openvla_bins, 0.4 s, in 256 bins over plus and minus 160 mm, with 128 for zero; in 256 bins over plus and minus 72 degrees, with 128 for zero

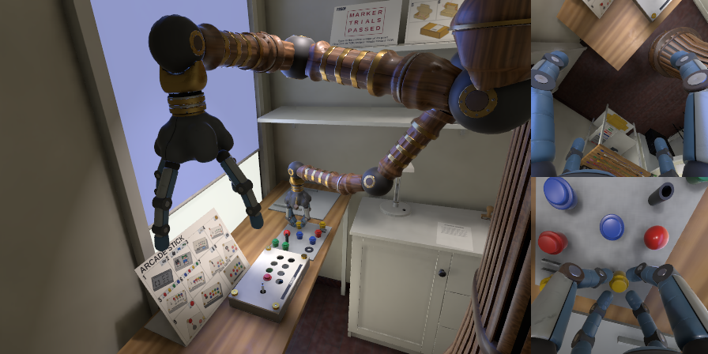R 167 225 1554, 7 92 39, -58 -28 76, 37, tips 0 -28 178, 28 0 179, 0 28 179, -29 0 179. L -113 59 576, 7 92 39, 46 -38 80, 195, tips 0 110 179, 110 0 179, 0 -110 179, -110 0 179. Base. Camera 1722, -7 -92 -39

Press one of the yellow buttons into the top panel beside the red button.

128 128 128 128 128 128 33 128 133 128 122 128 127 128 123 128 133 128 128 128 128 128 128 128 128 255 128 128 128 128 128 128 128 128 128 128 128 128 128 128 128
